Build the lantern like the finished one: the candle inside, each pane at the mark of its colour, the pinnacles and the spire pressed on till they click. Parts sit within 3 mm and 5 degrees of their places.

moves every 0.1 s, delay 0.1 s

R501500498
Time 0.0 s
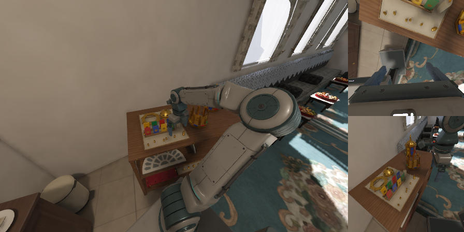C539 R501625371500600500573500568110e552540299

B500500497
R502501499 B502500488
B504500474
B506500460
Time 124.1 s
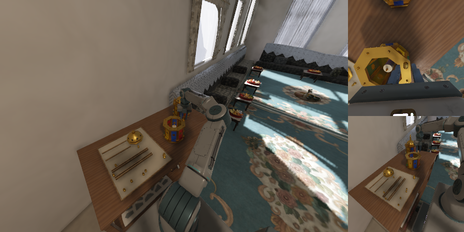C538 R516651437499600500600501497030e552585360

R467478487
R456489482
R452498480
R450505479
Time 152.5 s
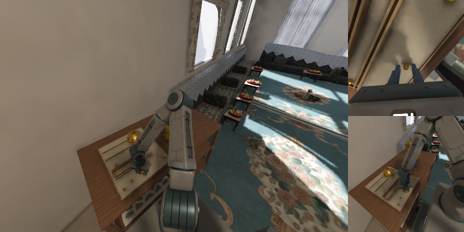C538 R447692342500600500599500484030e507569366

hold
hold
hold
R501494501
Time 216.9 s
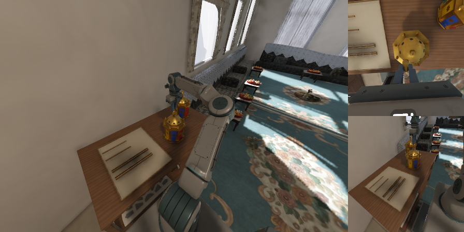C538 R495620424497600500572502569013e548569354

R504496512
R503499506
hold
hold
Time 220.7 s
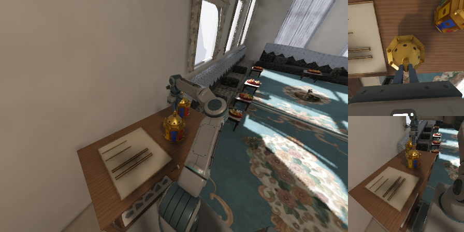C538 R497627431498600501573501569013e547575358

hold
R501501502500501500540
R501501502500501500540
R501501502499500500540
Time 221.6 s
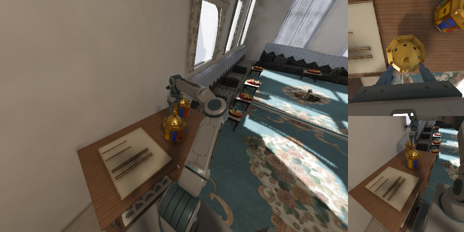C538 R497627431498600500573501569070e546575358

R501495502
R501486502
R501476497
R501470488
R502473475
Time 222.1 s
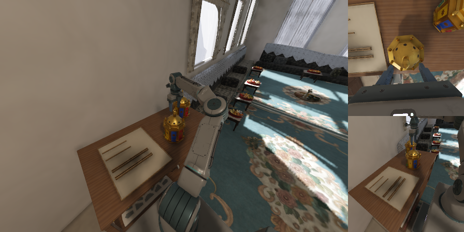C538 R497622430498600500573501569070e546573357

R503483463
R503494456
R503500456
R503501463e515480468
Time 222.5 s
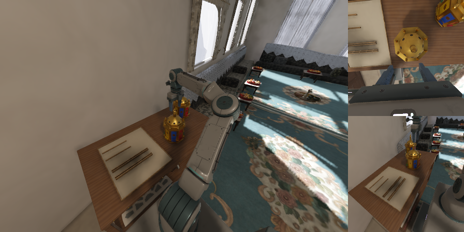C538 R497614416498600501573501569070e552564347

R502501474
R502501485
hold
R500501500
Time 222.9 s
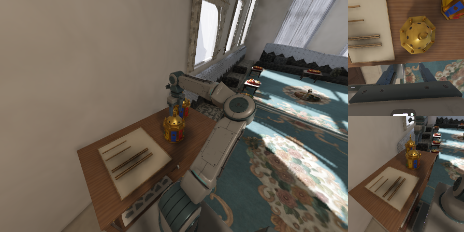C538 R498614403498600501573501569070e559560338

hold
hold
hold
hold
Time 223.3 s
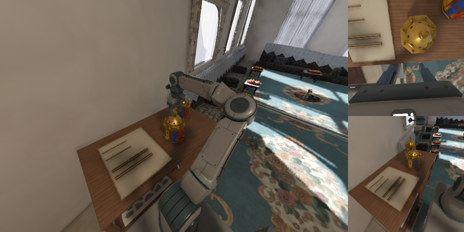C538 R498614403498600501573501569070e559560338

hold
hold
hold
hold
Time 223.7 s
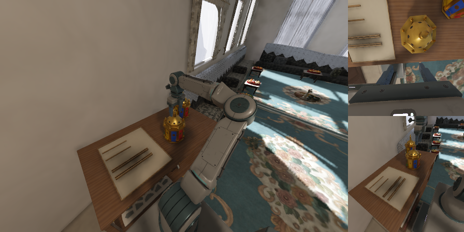C538 R498614403498600501573501569070e559560338

hold
hold
hold
hold
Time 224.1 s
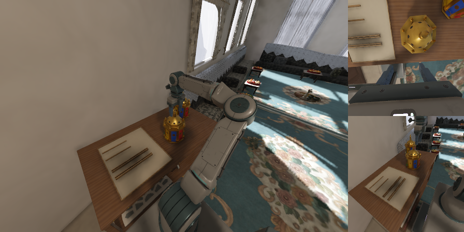C538 R498614403498600501573501569070e559560338

done
